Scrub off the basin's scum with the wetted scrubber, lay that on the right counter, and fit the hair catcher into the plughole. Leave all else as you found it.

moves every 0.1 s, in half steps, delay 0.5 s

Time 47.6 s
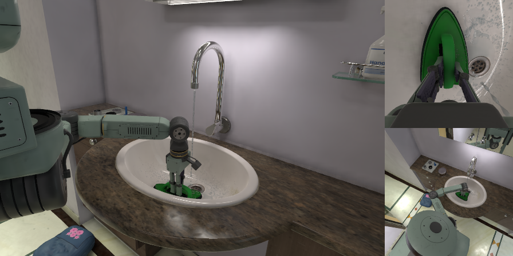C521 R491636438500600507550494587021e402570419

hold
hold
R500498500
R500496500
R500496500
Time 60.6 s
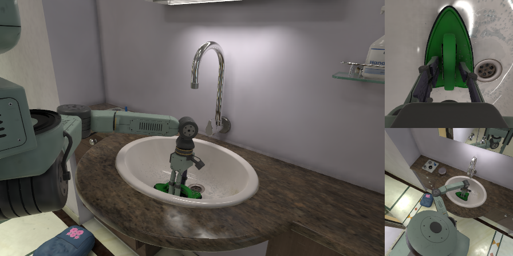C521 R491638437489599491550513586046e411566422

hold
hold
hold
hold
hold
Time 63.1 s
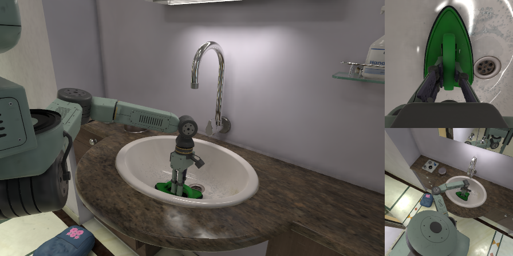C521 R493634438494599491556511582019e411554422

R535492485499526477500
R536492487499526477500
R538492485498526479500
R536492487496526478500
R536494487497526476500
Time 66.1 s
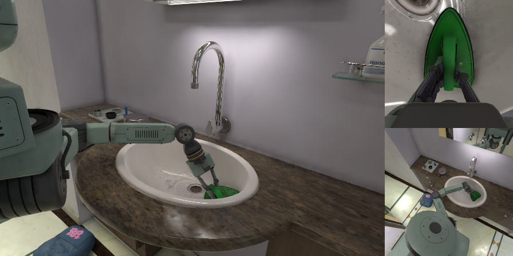C521 R525634432551586489582457538020e406577420

R507520466495514521500
R505514445490526525500
R502508435484532523500
R497502434481532521500
R490498434478530521500
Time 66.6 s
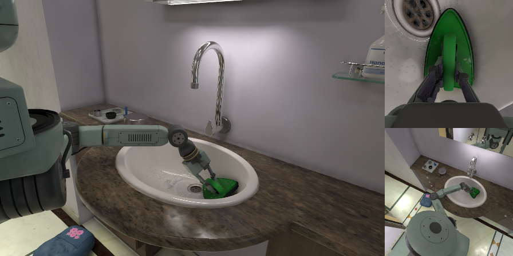C521 R524634440555583499574451547020e403577419

R484496432475530522500
R485500452480522518500
R499514494496502509500
R512524528512486501500
R515524548517476493500
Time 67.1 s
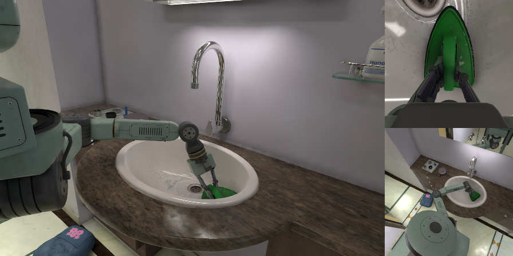C521 R523634427536591479591471530020e412572422

R515518555517470490500
R511512557514468488500
R506510558511468488500
R500506556510470490500
R497504564507468490500
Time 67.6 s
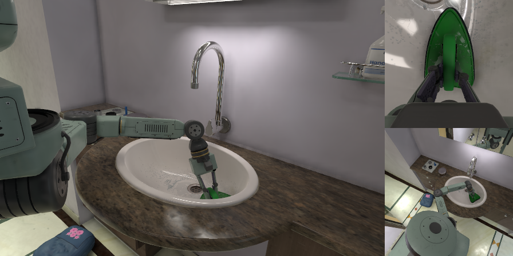C521 R522634427532592479592475530020e414571422

R491500562501468491500
R493504549498474499500
R508518506498494510500
R516522470499512519500
R517518448495522518500
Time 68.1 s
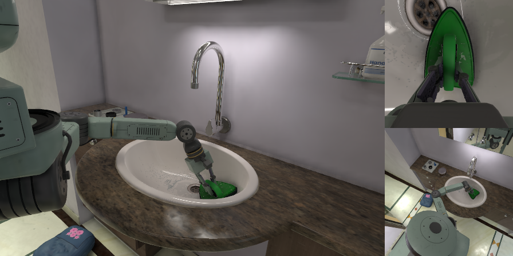C521 R522635441545589497579462548020e408572421

R515512434490528517500
R508506433487528515500
R504502432482530515500
R496500436480528515500
R487498435476528517500
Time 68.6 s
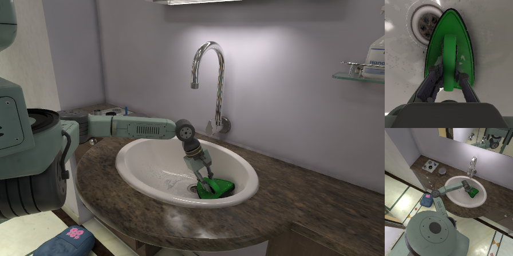C521 R521636441539592497582467547020e411569422

R479494436475528519500
R480498452478520517500
R498514496499502509500
R513524531513486502500
R519526550519476494500
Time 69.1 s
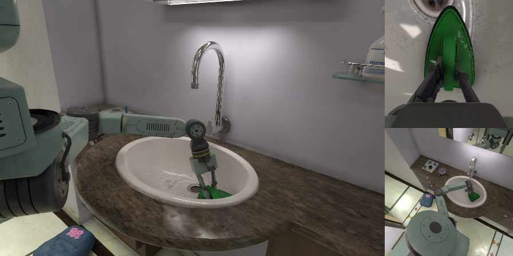C521 R520635426523595477595484528020e418567423

R520520555520472489500
R516512558516472487500
R511510561512470489500
R505508559509470491500
R498504562506468492500
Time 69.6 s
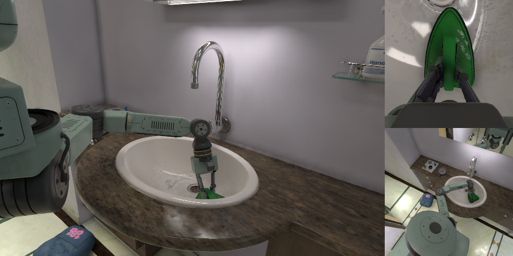C521 R520635427519596478595487529020e420566424

R494500564502466494500
R494504550500474500500
R505518506500494510500
R515524469499512519500
R515520447496520517500
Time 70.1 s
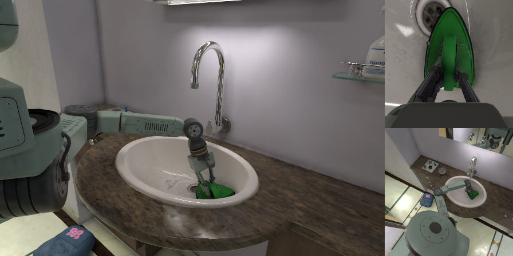C521 R520636442532595493584475548020e414567423

R512512438492526514500
R506506433486526512500
R502504421484534513500
R498500416478538514500
R492496411472542515500
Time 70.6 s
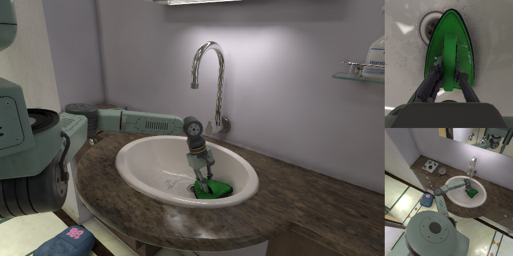C521 R520637442525597494586481547020e418565424

R484492405468544517500
R482494438478534514500
R496506495498512506500
R511522532514492500500
R522522549519482494500
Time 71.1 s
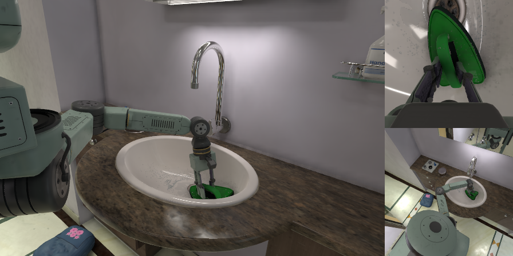C521 R517635429512597479594496534027e422563424

R521518554519478491500
R517514556517474490500
R511510557513472492500
R507508559509472494500
R501506562506470495500
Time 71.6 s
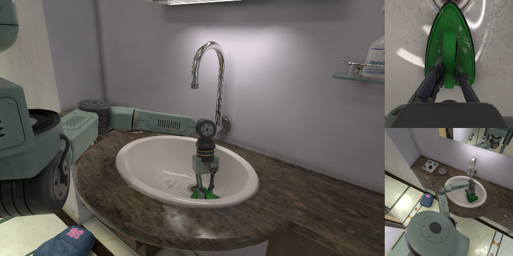C521 R517636428507597478596499529020e425563424

R496504565504468498500
R494508550500476503500
R499520512502494511500
R508526471501510516500
R509520453498518513500
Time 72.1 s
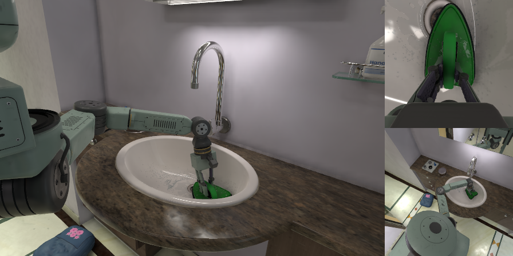C521 R519637442518598490587489548020e422563424

R507514439494522513500
R503506436488524511500
R500504424483532510500
R495502418479536512500
R487498422476536513500
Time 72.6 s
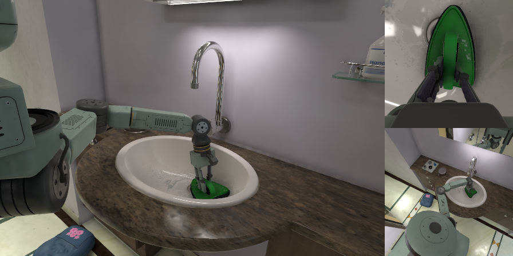C521 R518638443512599491588494547020e425562425

R477492439475528514500
R475494448476522513500
R485498470484514508500
hold
R499506492
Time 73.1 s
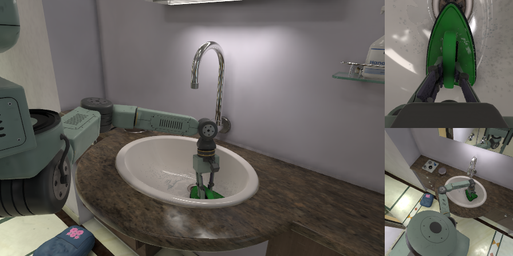C521 R516636428500598479596506529020e428561424

hold
hold
hold
hold
hold
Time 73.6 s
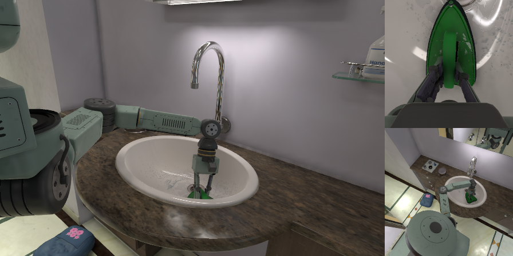C521 R512635423492595471597514518020e429561425

hold
hold
hold
hold
hold
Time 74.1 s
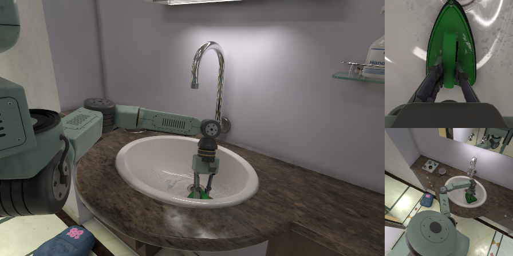C521 R512635423492595471597514518020e429561425

hold
hold
R497478508499498502500
R494456513502492501500
R494440508509480501500
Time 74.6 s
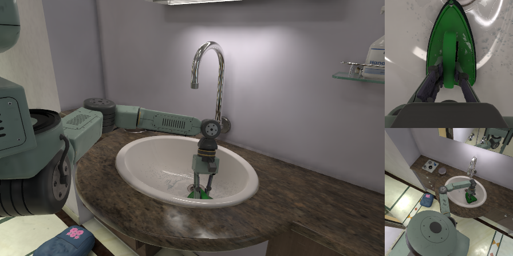C521 R512635423492595471597514518020e429561425

R498432499513472502500
R500426493516466502500
R502426490516466502500
R509426487514466500500
R517426483514466500500
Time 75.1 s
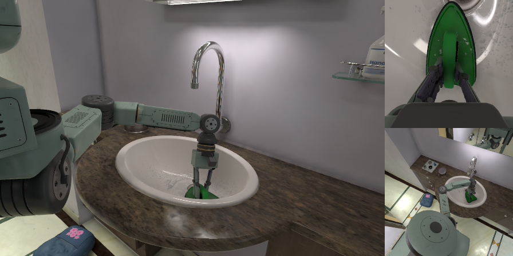C521 R511627424494596473596514526020e427557424

R533424477514468500500
R551428470513472502500
R564430464513472502500
R573436459513472502500e573474490
R579450453510480500500e579492492
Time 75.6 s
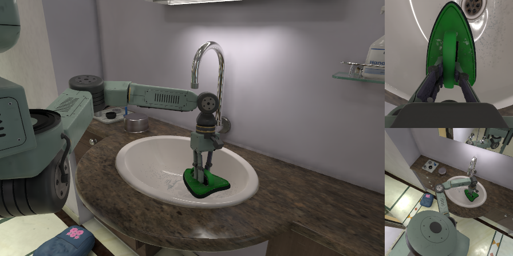C521 R513607421499599486582508556020e424541422

R585470449506490499500
R589486443503494500500
R590496441
R593500438
R593502438
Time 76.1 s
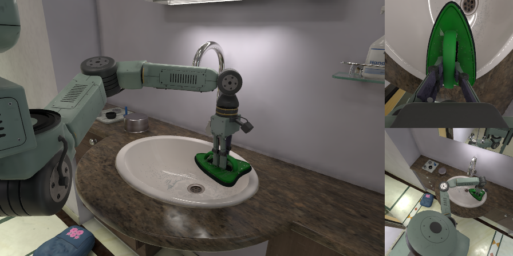C521 R531589411500600498566502575020e441531419

R593500438501498498500
R594500439
R591502440501498498500
R591504440
R587510446
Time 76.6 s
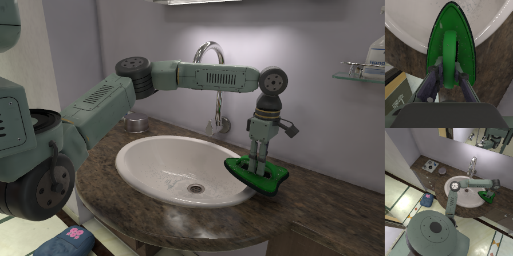C521 R555588395500600499564501577020e467530412

R583518451
R578528455501500498500
R571532462
R558536470
R541534480
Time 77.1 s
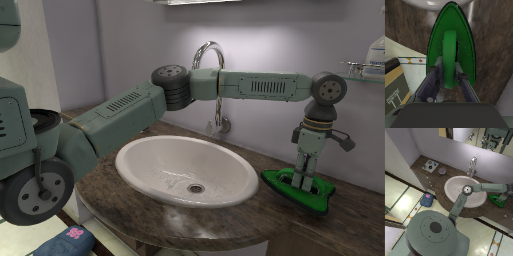C521 R580588379499600499562501578020e492534396

R521532491
R508526499
R502516501
hold
hold
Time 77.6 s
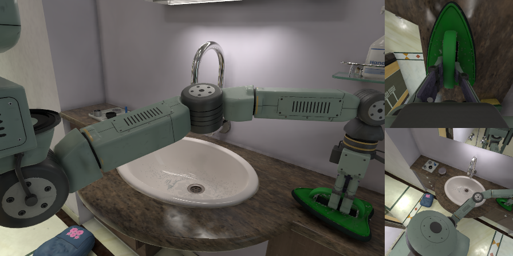C521 R597597369499600500562501578020e507542379

R500502500500500500530
hold
R500500500
R499496502
R499496502
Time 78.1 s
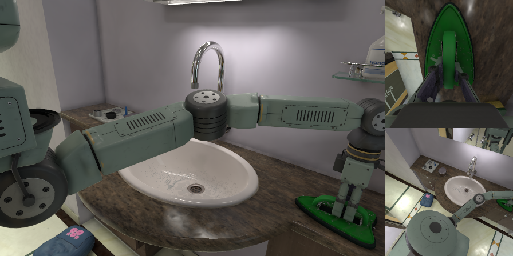C521 R598600368500600500562500578020e508543378

R500490500500500500531
R498464499
R493438500
R477438501500510500500
R460454501500520500500
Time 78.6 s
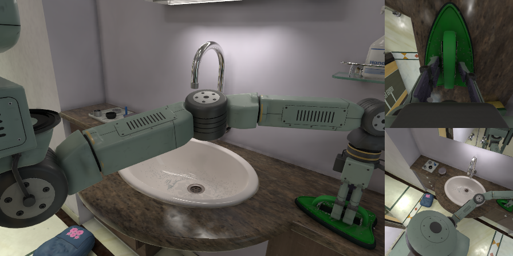C521 R598600368500600500562500578050e508543378

R444474500500528500500
R434482500500532500500
R427486500500536500500
R428486498499534502500
R428486498499534502500
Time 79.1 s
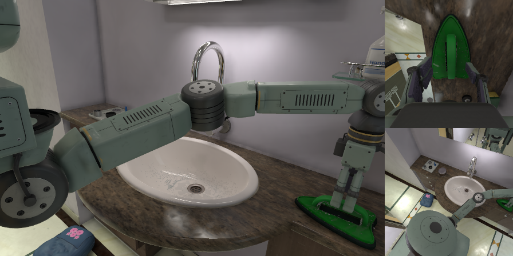C521 R593587368500600500568500573074e504536382

R430486499499534502500
R427486500499536502500
R428486501499536502500
R428488501500534503500
R428488501500534503500
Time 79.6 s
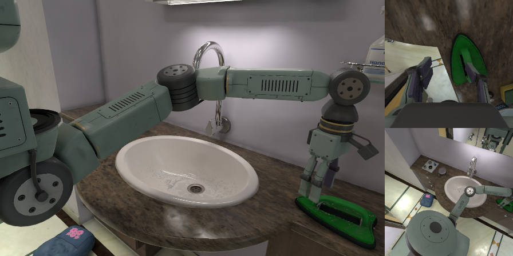C521 R575583368501600500587499549074e489531397

R428486498499536502500
R428484498499536502500
R430486499499534502500
R434488500499532502500
R460492501499520502500
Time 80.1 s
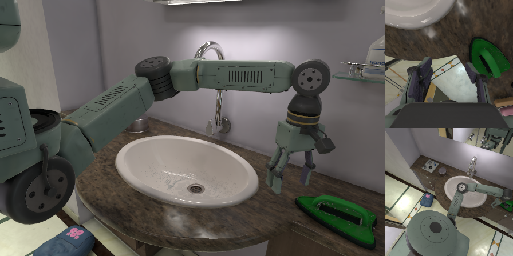C521 R555579368501600501598499519074e474528407

R486498500
hold
hold
E502500
E519501
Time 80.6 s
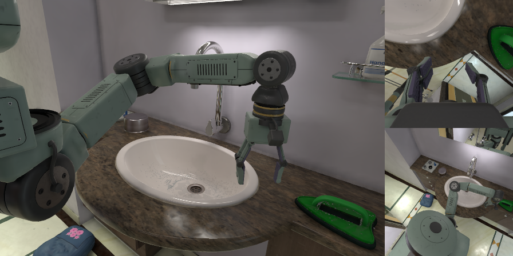C521 R538576368501600500600499490074e461528413

R500500500 E548502
E582503
E607503
E614504
E600503
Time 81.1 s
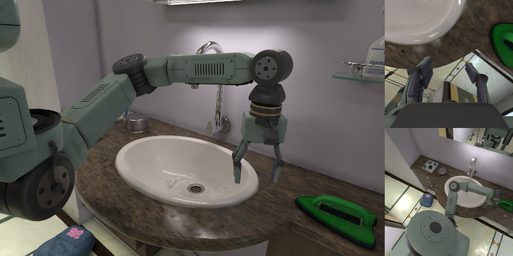C521 R538576368500600500600500490074e461528413

E569502
hold
hold
hold
hold
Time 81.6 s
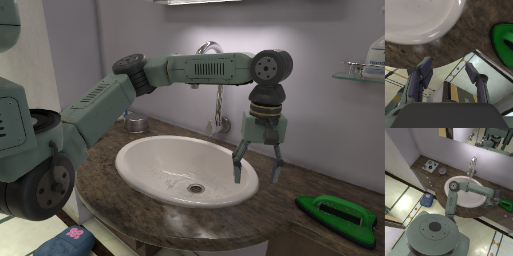C521 R538576368500600500600500490074e461528413

hold
hold
hold
B500501500
B501504500
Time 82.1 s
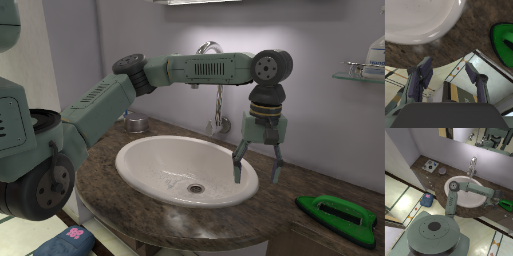C521 R538576368500600500600500490074e461528413

B502508500
B502513500
B502517500
B503520500
B504523500
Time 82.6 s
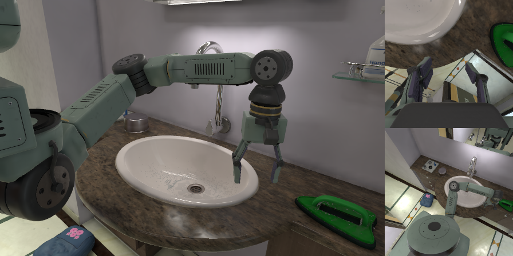C521 R538576368500600500600500490074e460528414

B505527500
B505530500
B506532500
B506536500
B506538500
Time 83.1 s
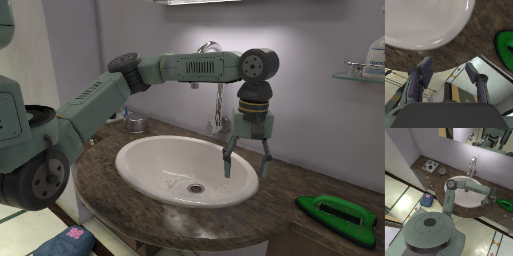C521 R532576376500600500600500490074e454528421

B507540500
B507542500
B507543500
B507543500
B508545500
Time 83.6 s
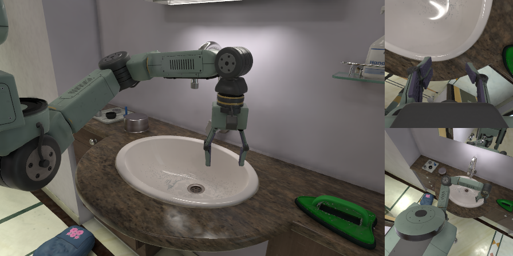C521 R520576390500600500600500490074e442528435

B508546500
B508545500
B507544500
B507542500
B507541500
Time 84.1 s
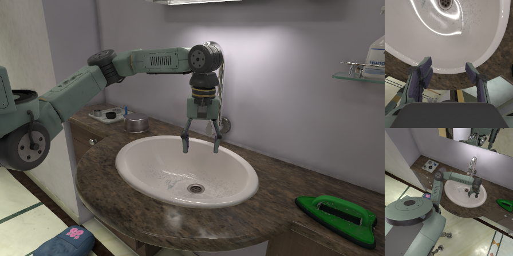C521 R505576408500600500600500490074e427528453

B507540499
B507539500
B506536500
B506535500
B505531500
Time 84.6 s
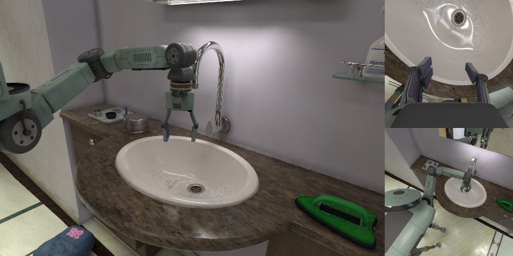C521 R489576426500600500600500490074e412528471

B505529500
B504526500
B504522500
B503518500
B503514500
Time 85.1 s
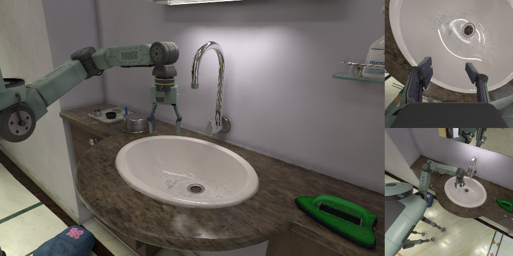C521 R477576441500600500600500490074e399528486

B502510500
B501507500
hold
hold
hold
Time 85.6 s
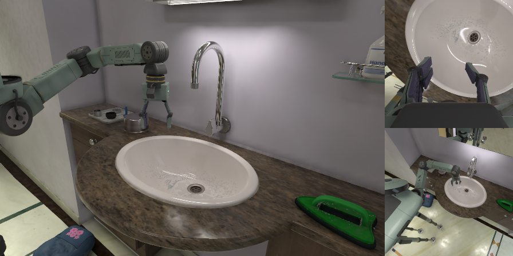C521 R470576450500600500600500490074e392528495

hold
hold
R474502536500502500500
R450506573500506500500
R436508590500508500500
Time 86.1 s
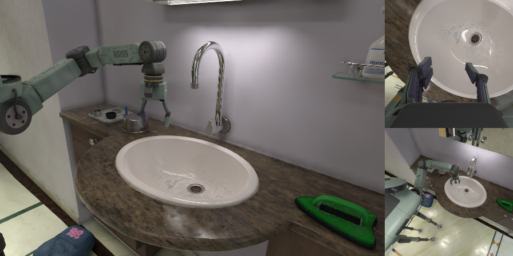C521 R469576451500600500600500490074e391528496

R435508588500508500500
R439508585500506500500
R439506586501506502500
R439506586501506502500
R437508587501506502500e423516503
